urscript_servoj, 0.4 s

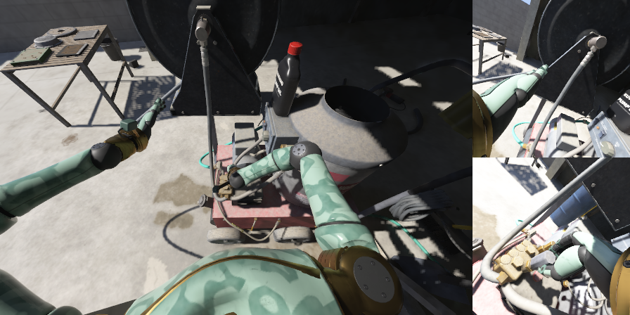R joints 91 16 48 95 40 57 -64, 447 -80 627, 0 0 -100, 99 -12 0, 18, tips 15 23 104, 17 57 106, 3 50 104. L joints 118 48 59 103 28 12 -21, 521 63 933, 25 -91 -34, -97 -26 0, 24, tips 47 -87 62, 22 -120 81, 3 -129 86. Torso joints 520. Head -14 54. Camera 127 -18 1250, 56 -14 -82, -25 -97 0
servoj([1.5889, 0.2773, 0.8382, 1.6605, 0.6996, 0.9869, -1.1093]) # right
rq_move(198) # right
set_thumb([0.015, 0.023, 0.104]) # right
set_index([0.017, 0.057, 0.106]) # right
set_middle([0.003, 0.050, 0.104]) # right
servoj([2.0524, 0.8343, 1.0301, 1.8031, 0.4841, 0.2154, -0.3681]) # left
rq_move(178) # left
set_thumb([0.047, -0.087, 0.062]) # left
set_index([0.022, -0.120, 0.081]) # left
set_middle([0.003, -0.129, 0.086]) # left
set_torso([0.520])
set_head([-0.2492, 0.9499])

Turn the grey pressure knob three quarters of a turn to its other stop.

servoj([1.6962, 0.3659, 0.6391, 1.5810, 0.4884, 0.2880, -1.5308]) # right
rq_move(249) # right
set_thumb([0.014, 0.050, 0.093]) # right
set_index([0.017, 0.035, 0.098]) # right
set_middle([0.003, 0.047, 0.102]) # right
servoj([2.0532, 0.8358, 1.0290, 1.8041, 0.4842, 0.2155, -0.3683]) # left
set_thumb([0.048, -0.087, 0.063]) # left
set_middle([0.004, -0.128, 0.087]) # left
